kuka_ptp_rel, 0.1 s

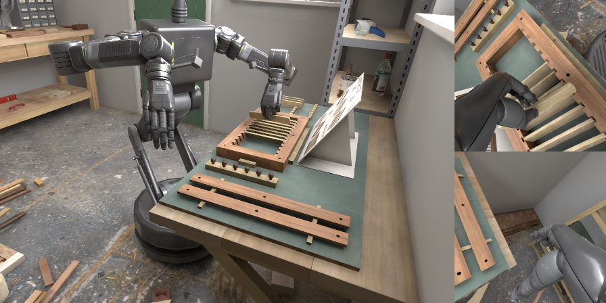R joints 97 54 -81 93 -121 83 -118, 591 -335 985, 0 0 -100, 91 -41 0, 96, tips 15 -12 123, 21 106 124, 4 106 125, -13 107 122, -28 104 102. L joints 63 40 -49 110 71 -101 -5, 435 185 888, -17 38 -91, -45 79 41, 0, tips 15 -39 124, 24 -54 126, 5 -55 125, -10 -43 56, -22 -41 51. Torso joints 241. Base. Camera 1270 -648 1333, -70 53 -47, 58 81 5

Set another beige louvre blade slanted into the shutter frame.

R: PTP_REL {A1 -0.10, A2 0.01, A3 -0.04, A4 0.01, A5 -0.05, A6 -0.08, A7 0.05}
L: PTP_REL {A1 3.16, A2 -3.72, A3 -3.73, A4 -4.46, A5 -0.42, A6 0.59, A7 0.58}
L: GRIP(0.0)
